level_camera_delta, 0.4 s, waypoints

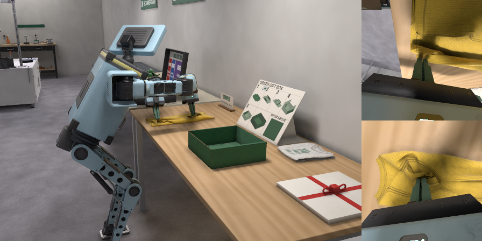R 75 569 2164, 21 93 -29, -73 -5 -69, 3. L -147 551 2019, 16 85 -50, 93 4 37, 3. Base. Camera 1404, 0 27 96, 100 1 0

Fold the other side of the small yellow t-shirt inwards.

R498496504494498490499 L498500504490501496498 B500500500
